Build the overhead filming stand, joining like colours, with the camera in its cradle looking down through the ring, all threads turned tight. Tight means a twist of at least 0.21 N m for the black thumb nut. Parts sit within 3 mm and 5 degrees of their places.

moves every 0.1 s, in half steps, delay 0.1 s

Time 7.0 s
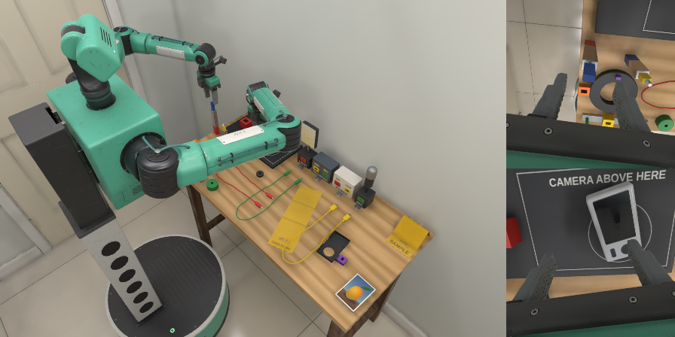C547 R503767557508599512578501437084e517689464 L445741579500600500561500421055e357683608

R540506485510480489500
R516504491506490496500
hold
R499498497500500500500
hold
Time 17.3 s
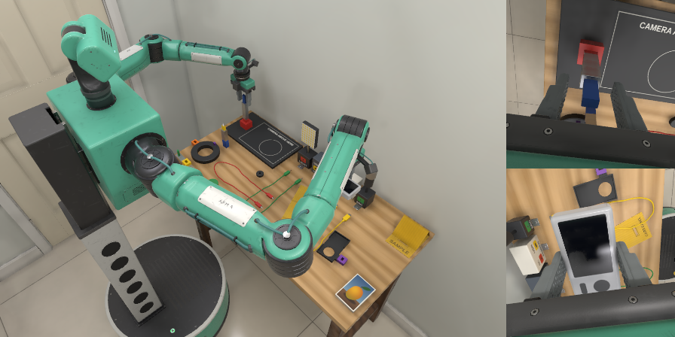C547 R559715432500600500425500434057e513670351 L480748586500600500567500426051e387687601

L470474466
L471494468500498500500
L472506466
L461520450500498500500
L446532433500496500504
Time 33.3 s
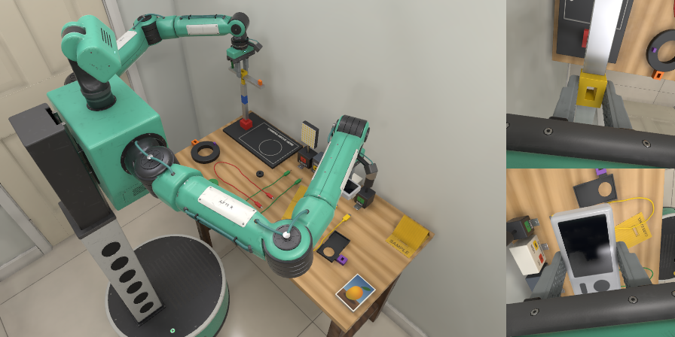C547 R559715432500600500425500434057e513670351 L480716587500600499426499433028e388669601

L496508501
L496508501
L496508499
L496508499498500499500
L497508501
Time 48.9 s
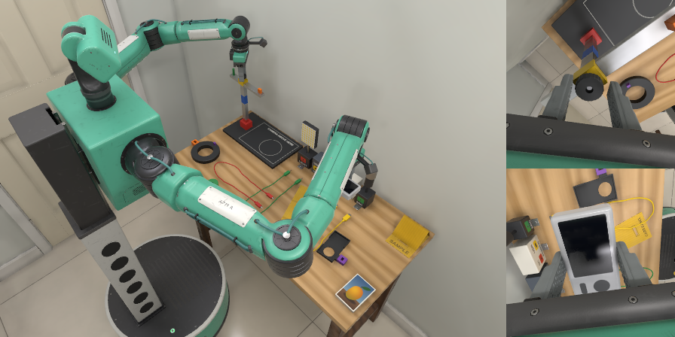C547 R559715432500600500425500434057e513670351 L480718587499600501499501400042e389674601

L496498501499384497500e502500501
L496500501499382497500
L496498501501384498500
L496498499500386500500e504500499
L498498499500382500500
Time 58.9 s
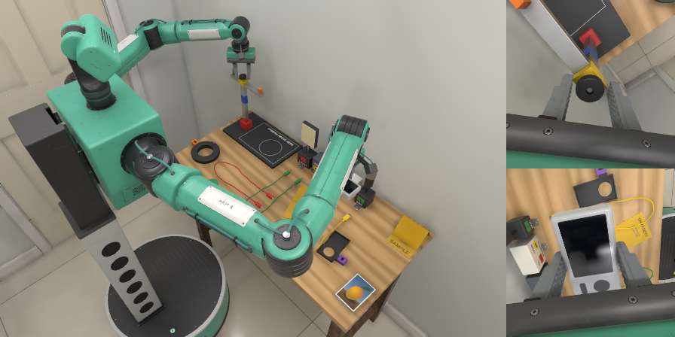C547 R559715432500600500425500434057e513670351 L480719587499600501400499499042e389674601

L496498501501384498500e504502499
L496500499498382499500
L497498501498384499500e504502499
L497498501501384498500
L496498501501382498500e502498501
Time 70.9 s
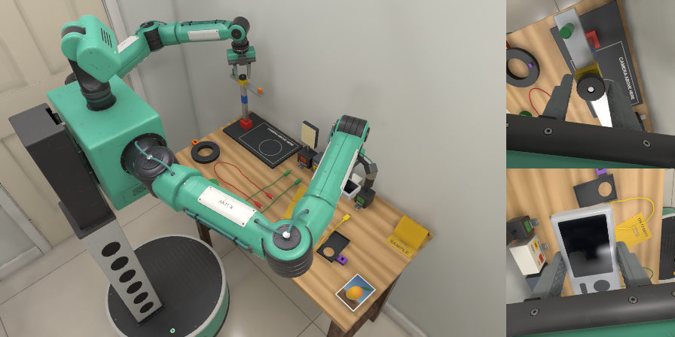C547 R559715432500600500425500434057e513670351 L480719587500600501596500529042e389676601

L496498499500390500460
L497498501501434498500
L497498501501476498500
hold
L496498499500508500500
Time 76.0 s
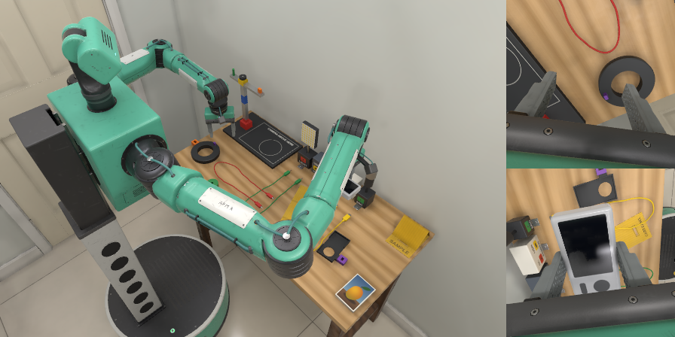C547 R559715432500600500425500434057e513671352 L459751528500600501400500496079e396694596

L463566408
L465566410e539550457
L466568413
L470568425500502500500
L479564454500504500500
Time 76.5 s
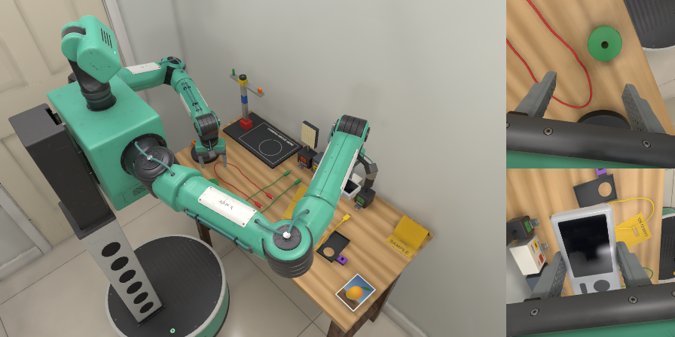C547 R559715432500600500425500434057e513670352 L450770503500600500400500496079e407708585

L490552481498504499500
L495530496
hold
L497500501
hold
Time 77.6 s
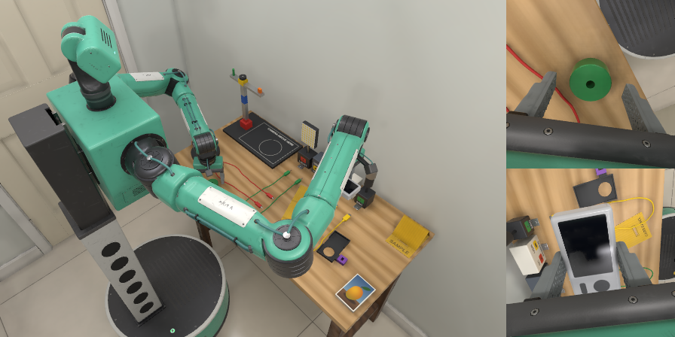C547 R559715432500600500425500434057e513670352 L447784497500600500400500499079e408717580

L497514501
L497504501
hold
L498498499502500501460
L498498499502500501460
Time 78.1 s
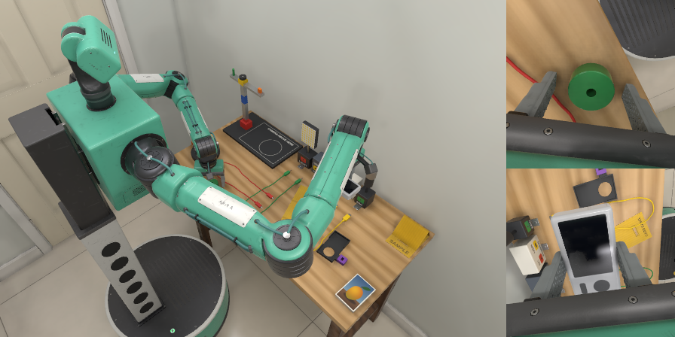C547 R559715432500600500425500434057e513670352 L447787497500600500400500499079e407719579

L497498501500500500460
L497498501498500499460
L497498501501500498490
L497498501501500498490
L498498499500500500490
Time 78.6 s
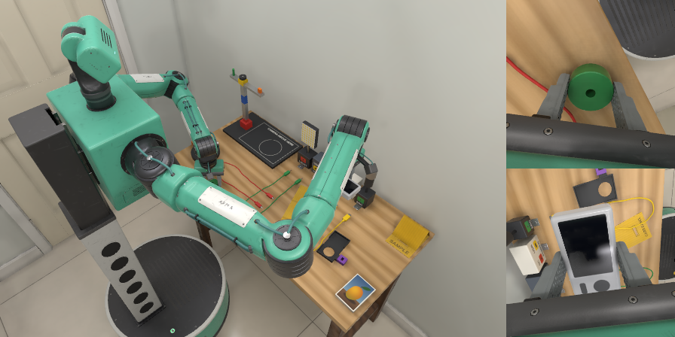C547 R559715432500600500425500434057e513670352 L447787497500600500400500499049e407719579

hold
hold
hold
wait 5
L497476501
L500450506500498500500
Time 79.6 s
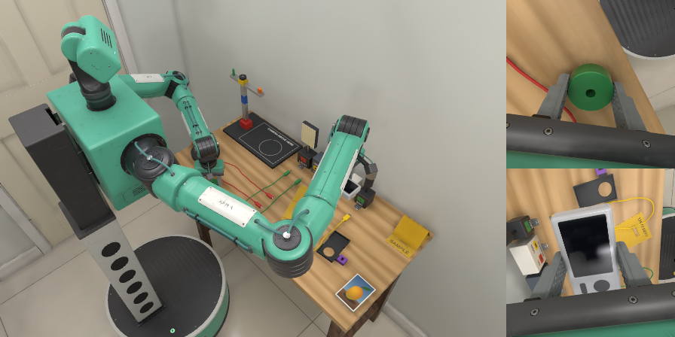C547 R559715432500600500425500434057e513670352 L447787497500600500400500499049e408719579

L505428532500488500500
L511416557501478498500
L515410576501472498500
L515414580500470500500
L515418580500470500500
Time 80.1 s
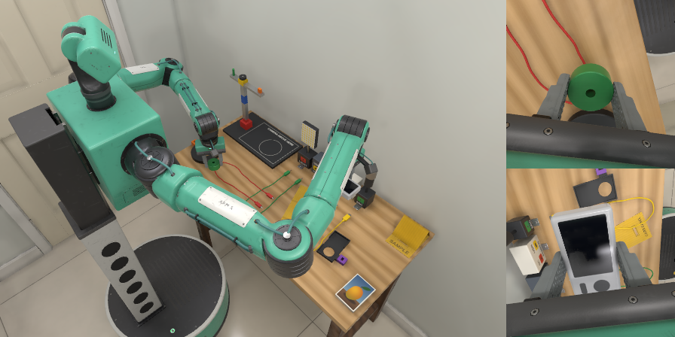C547 R559715433500600500425500434057e513670352 L450767510500600501402500482049e403709587

L517416583502470501500e462442541
L517416583502470501500e464442536
L519416583503470499500e463446531
L517416583501468498500e466452524
L517416583500468500500e469452521
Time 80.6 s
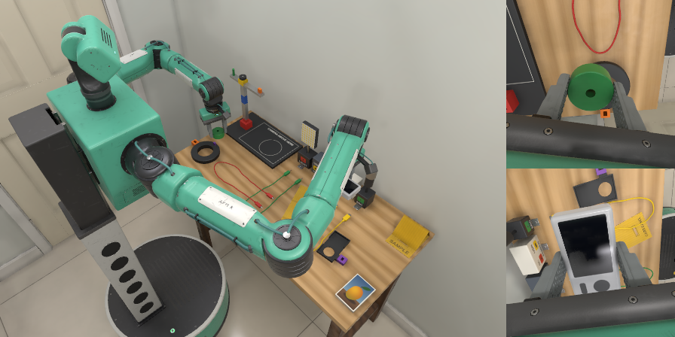C547 R559715432500600500425500434057e513670351 L456744533500600501411501455049e392694598

L517416583502470501500e469452521
L518418585503470499500e470456517
L518424590503468499500e477460511
L519432594503468499500e477462511
L520440597500468500500
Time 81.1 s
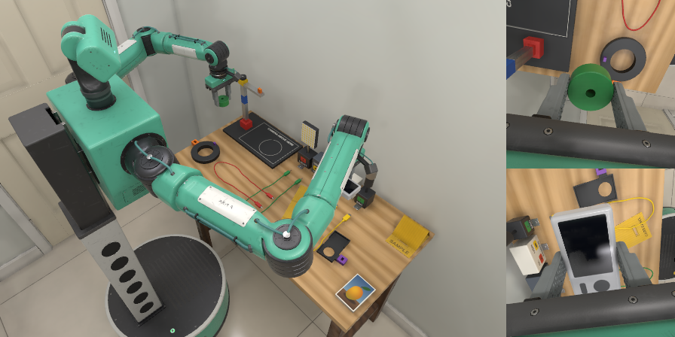C547 R559715432500600500425500434057e513670351 L461723557499600502428501430049e383681603

L521444601500468500500
L523448606503470499500
L522456608503470499500
L521458606503470499500
L519464599502472501500e512478496
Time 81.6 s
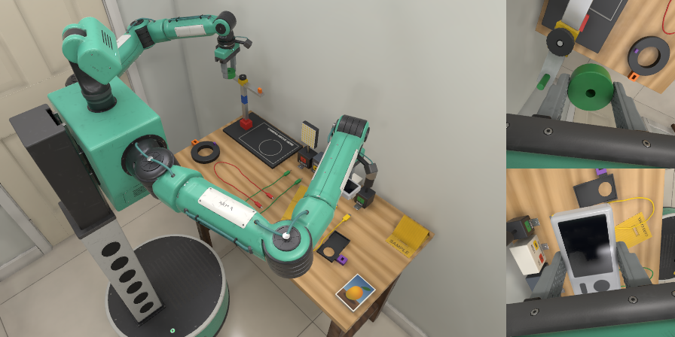C547 R559715433500600500425500434057e513671352 L468710585499600502452501412049e380674604

L512494566502480501500e510490497
L507520534503490499500e507506498
L500522513e500512500
L497506503e500506500
L496496499500500500500
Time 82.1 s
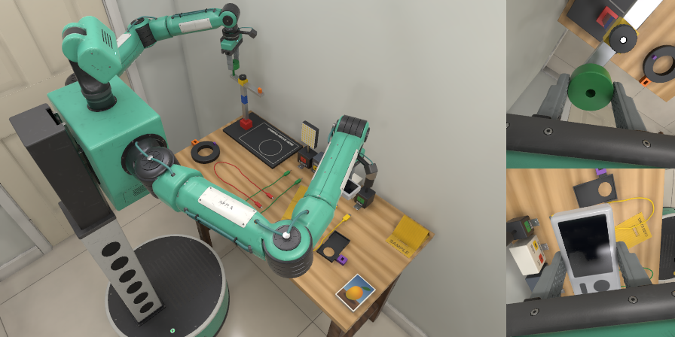C547 R559715433500600500425500434057e512671351 L471710598498600503463502407049e380673604

hold
L498498499
L497500501498500499500
L495504502497500497500
L493504502497500497500
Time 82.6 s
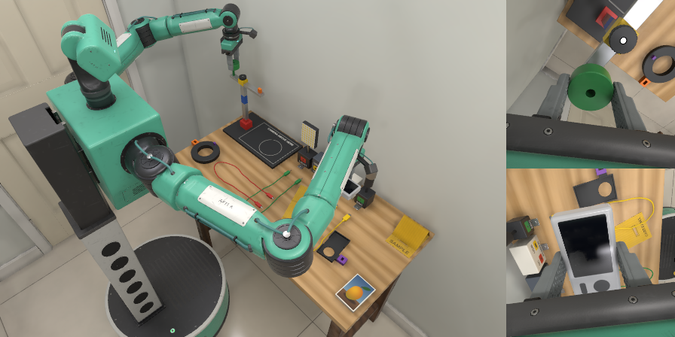C547 R559716432500600500425500434057e512670351 L471711598498600502464501407049e380673604

L491504501
L493506502498500499500
L496508501
L498508499
L498506499
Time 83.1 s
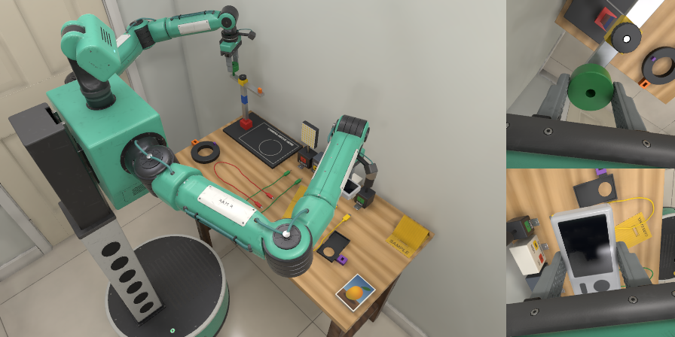C547 R559715432500600500425500434057e512670351 L470714599499600500464500407049e379675605

L496506499
L496506501
L496506501
L496506501
L496506499
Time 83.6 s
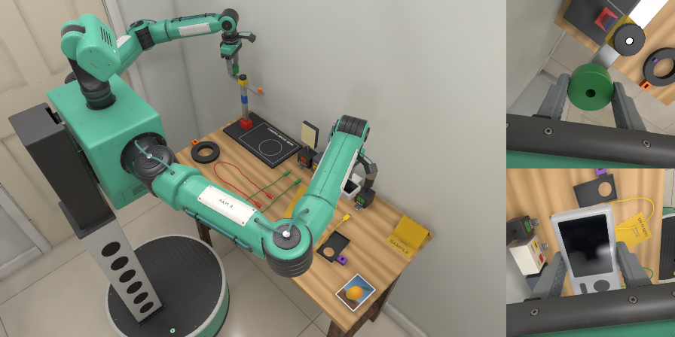C547 R559715433500600500425500434057e512670351 L470717599499600500464500407049e378676605

L498506499
L498508499
L496508499
L496506501
L496506501
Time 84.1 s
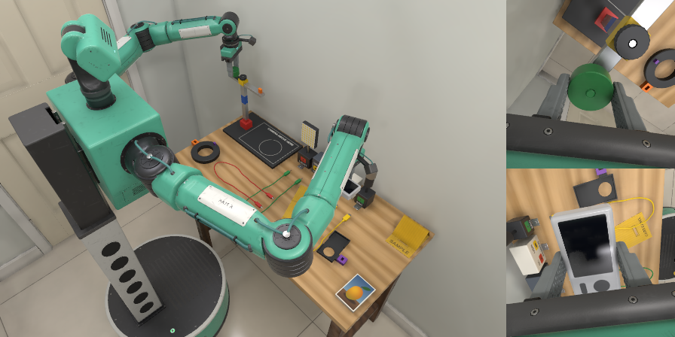C547 R559715432500600500425500434057e512670351 L470720599499600500464500407049e378678605

L496506501
L498504499
L498502499
hold
hold
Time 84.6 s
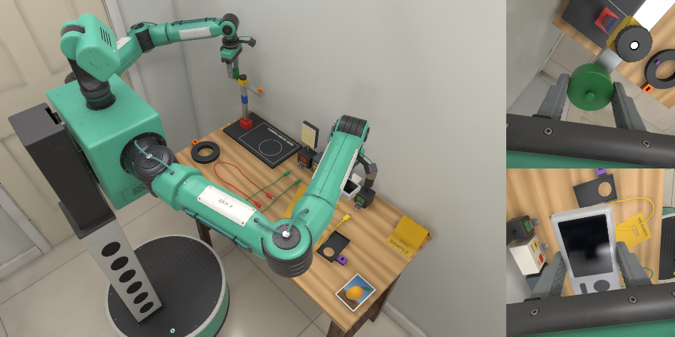C547 R559715432500600500425500434057e512669351 L470721599499600500464500407049e378679605

L497496501
hold
hold
hold
L496498499500500500517
hold
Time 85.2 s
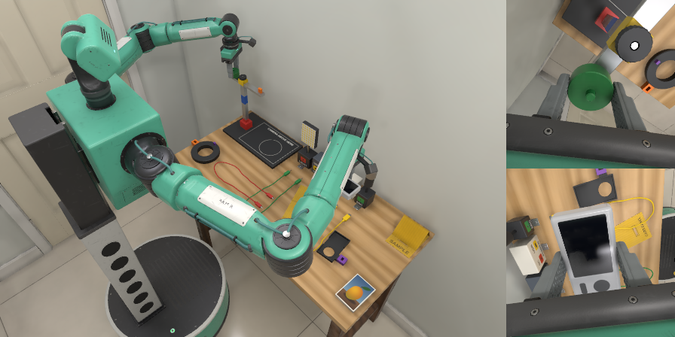C547 R559715432500600500425500434057e512670351 L470721599499600500464500407050e378679605

hold
hold
hold
L497484501
L496462499
L485440488500494500500
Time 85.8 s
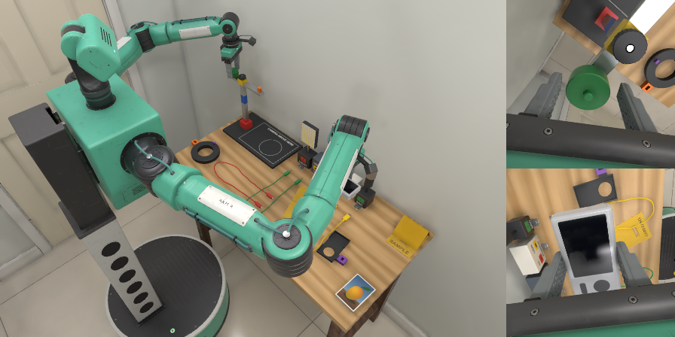C547 R559715433500600500425500434057e512670351 L470719599499600500464500407066e378678604

L467430473500484500500
L447462457500474500500
L429514442500466500500e445510512
L423556436498460499500
L425574437498458499507
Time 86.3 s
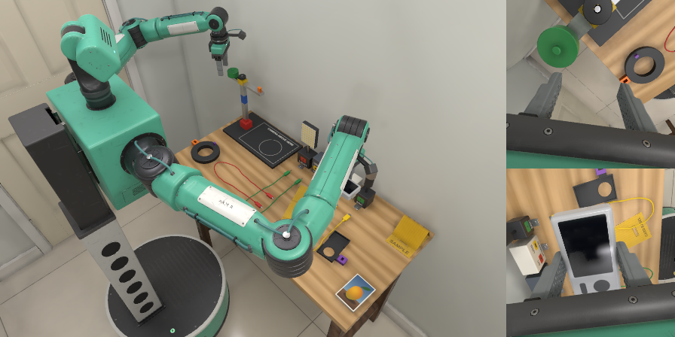C547 R559715432500600500425500434057e512670351 L458712588500600501485501401066e371675606

L434582442497458501500
L439590446497458501504
L444594450498460499500
L447596453498460499505
L446598455498460499500e466536494
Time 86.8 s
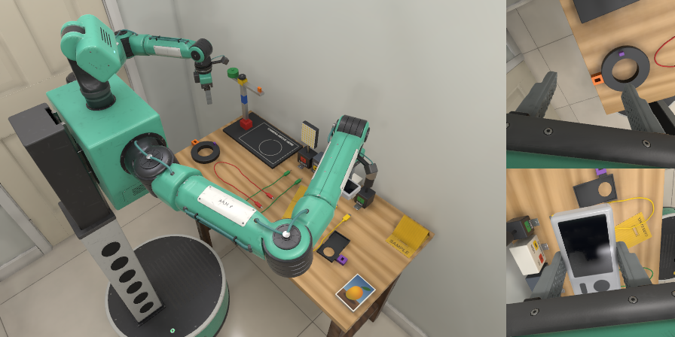C547 R559715432500600500425500434057e513670351 L442736573500600500524500403082e357686607

L446596455500460500500e469538493
L449596454500460500500e471544492
L449596454498460499500
L456596463498466499500
L466596471498474499503
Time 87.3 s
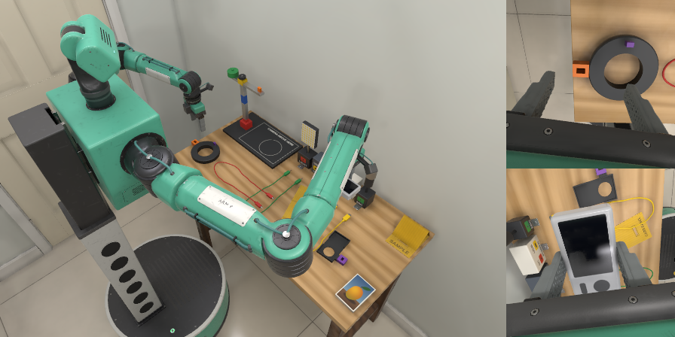C547 R559715432500600500425500434057e513670351 L428763561500600500558500419082e347698605

L479582482500484500500
L490564492
L496536499500498500500
L498514499
L498500499
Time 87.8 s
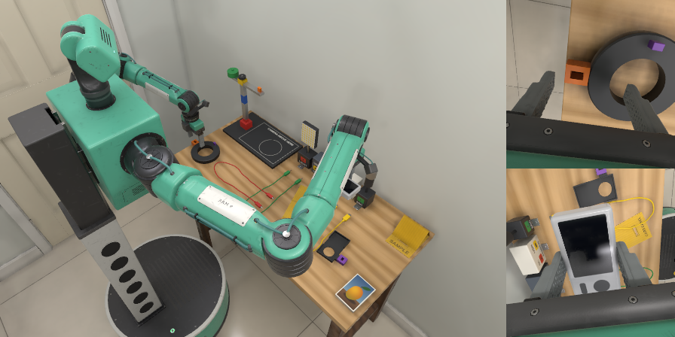C547 R559715433500600500425500434057e513670352 L424780557500600500566500425084e345708602

hold
hold
hold
L496514505
L495530507e501504498
L496536505
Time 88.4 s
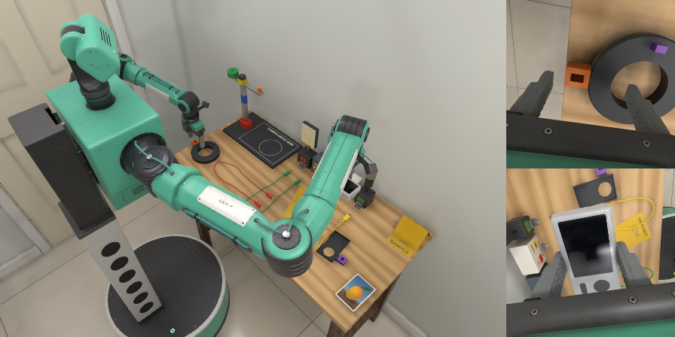C547 R559715432500600500425500434057e513670352 L424783558500600500566500425085e345708602

L499532502
L498520499
L498506499
hold
L498498499501500498460
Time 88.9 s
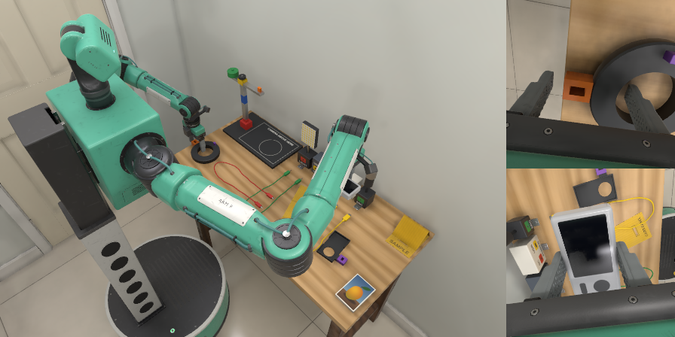C547 R559715432500600500425500434057e513669351 L424788558500600500566500425085e345710601

L498498499501500498460
L498500499500500500460
L498500499500500500460
L497500501500500500490
L497500501500500500490
L497500501500500500490
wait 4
L498478499
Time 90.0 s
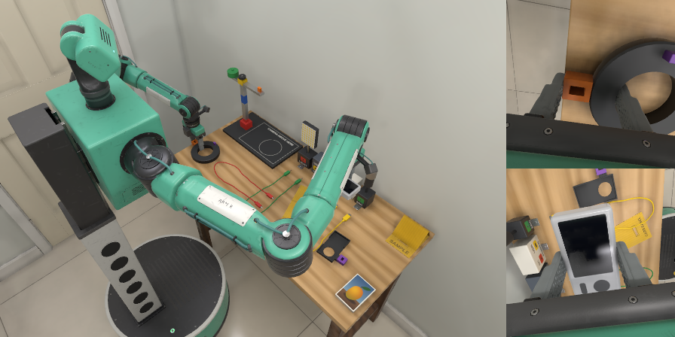C547 R559715432500600500425500434057e513669351 L424788558500600500566500425059e345710601

L503452499
L519426501
L537410503
L552402502e553466513
L559402502
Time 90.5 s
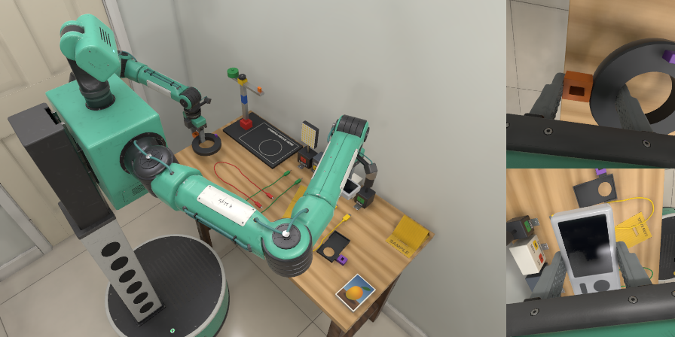C547 R559715432500600500425500434057e513669351 L429774559500600500566500425059e348706603

L560402505
L558400504500502500500
L558402504
L559402502
L561402503e566452499
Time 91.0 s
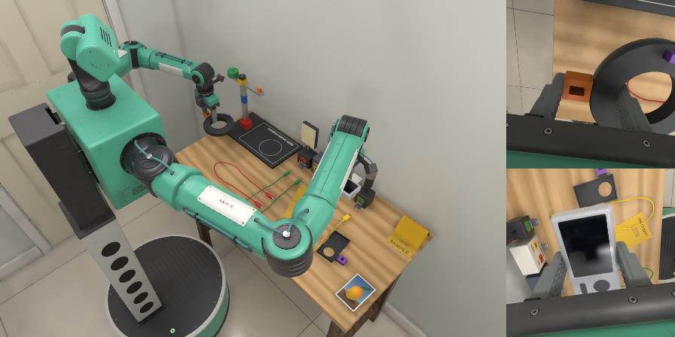C547 R559715433500600500425500434057e513670351 L445747560500600500566500425059e365696605

L558402504
L560402505
L563406504
L573414505e570440483
Re503502503 L585430506e575432476
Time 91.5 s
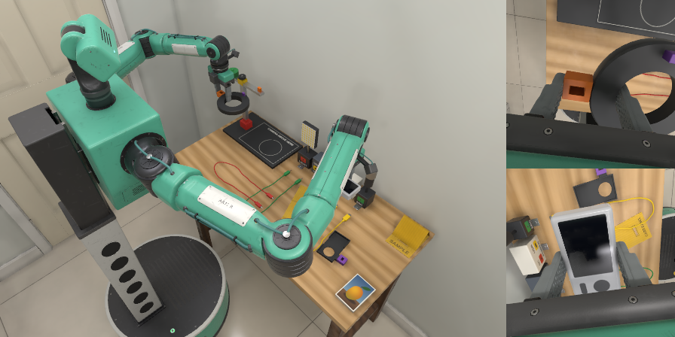C547 R559715432500600500425500434057e513670351 L463721561500600500566500425059e383684603

L598452506e584450467
L604472506e588474458
L605490509e587490453
L599502508e582492449
L564522504
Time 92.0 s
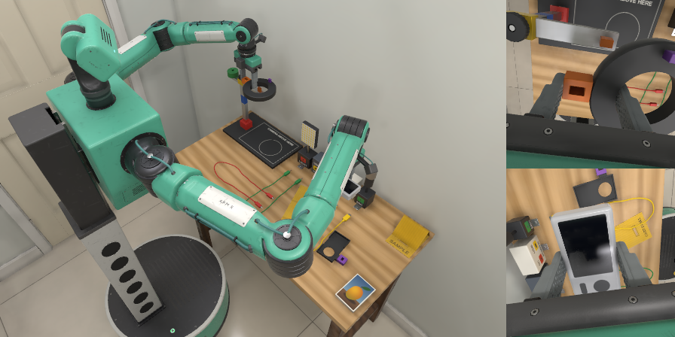C547 R559715432500600500425500434057e513669351 L491709563499600500566500425059e405672593

L529536502
L506526502501502498500
L497508503
hold
hold
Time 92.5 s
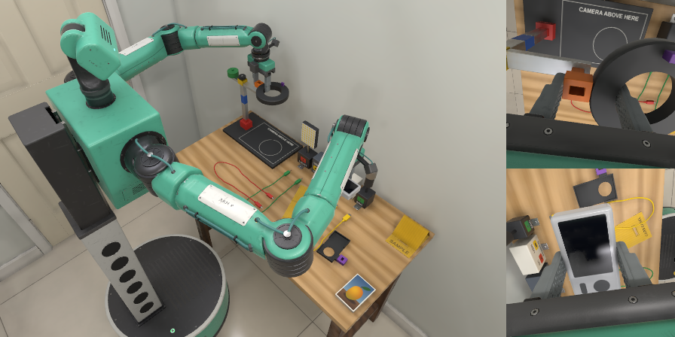C547 R559715433500600500425500434057e512669351 L500715563500600500565500424059e412673589

hold
L497500503499498497500
L495504507498496495500
L496506505497496497500
L497508503
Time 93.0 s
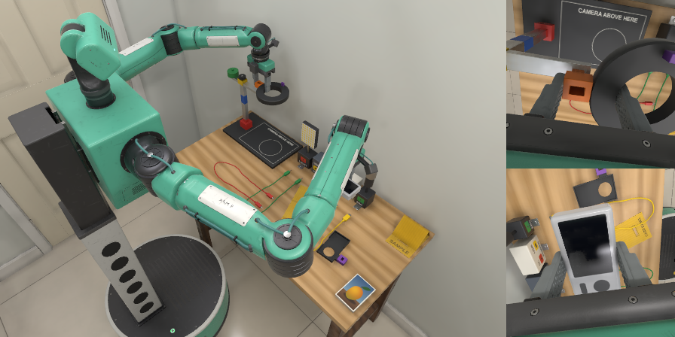C547 R559715432500600500425500434057e512669351 L500716564501600500566499425059e411674589

L498508499
L496508499
L496508499
L497508501
L497508501
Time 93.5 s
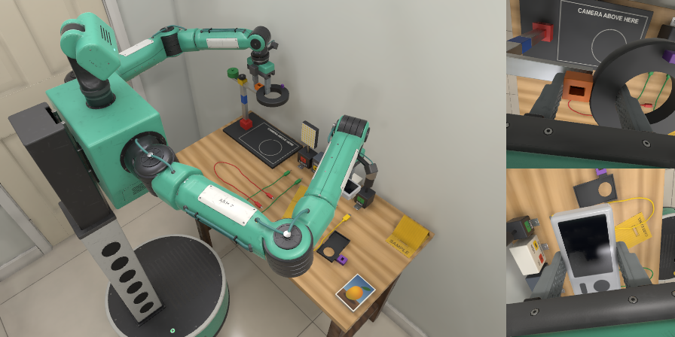C547 R559715432500600500425500434057e512669351 L500719564501600499567498426059e410676590

L496508499
L496508499
L496508499
hold
hold
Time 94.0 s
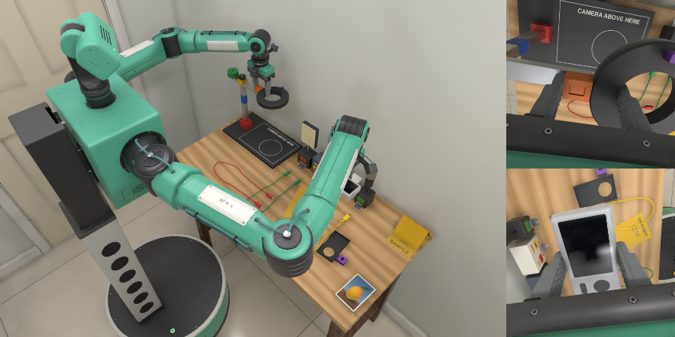C547 R559715432500600500425500434057e512669351 L500722564501600499567498425059e410678590

L497500501
hold
L496500501500500500517
L496500501
hold
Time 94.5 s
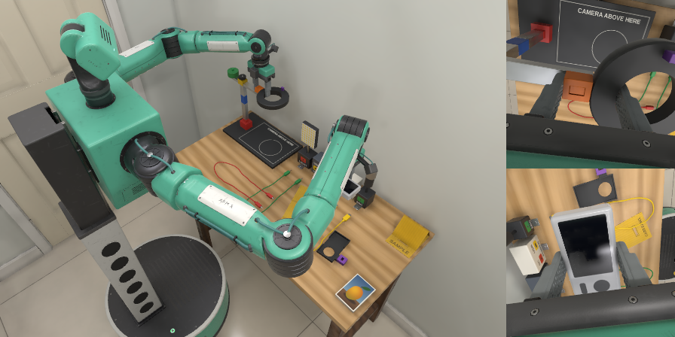C547 R559715432500600500425500434057e512669351 L500722564501600499567499425069e411678589

hold
L498494499
L496474499
L495450496
L489440466
